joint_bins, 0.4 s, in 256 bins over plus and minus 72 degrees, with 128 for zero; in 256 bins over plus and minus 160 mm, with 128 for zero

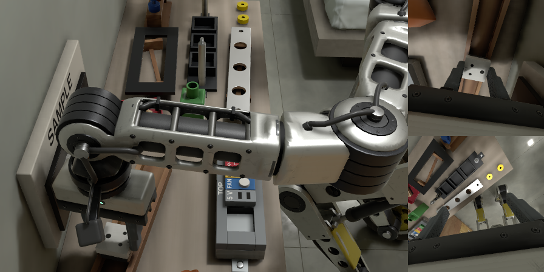R joints 131 -5 -100 63 -47 98 -113, 396 77 265, 0 0 -100, 0 -100 0, 110. L joints 83 98 -77 74 89 -96 -99, 280 655 56, 0 0 -100, 96 27 0, 43. Torso joints 230. Base. Camera -1 932 627, 33 -62 -71, -88 -48 1

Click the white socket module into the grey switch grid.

128 128 128 128 128 128 128 255 129 128 131 128 127 124 128 77 128 128 128 128
